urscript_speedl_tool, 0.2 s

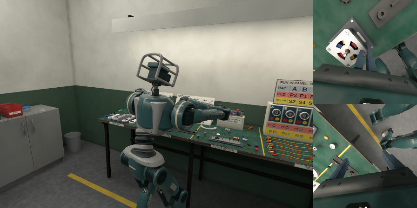R 226 485 1283, 2 100 1, -84 2 -55, 100. L 129 529 1481, 2 100 1, 18 1 -98, 9. Base. Camera 611, 0 23 97, 100 -2 0

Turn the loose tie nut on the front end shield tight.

speedl(in_tool([0.000, 0.000, 0.000, 0.00, 0.00, 0.00]), a=5) # right
rq_move(24) # right
speedl(in_tool([0.000, 0.003, 0.000, 0.02, -0.01, 1.99]), a=5) # left
rq_move(255) # left
set_base([0.000, 0.000, 0.00])
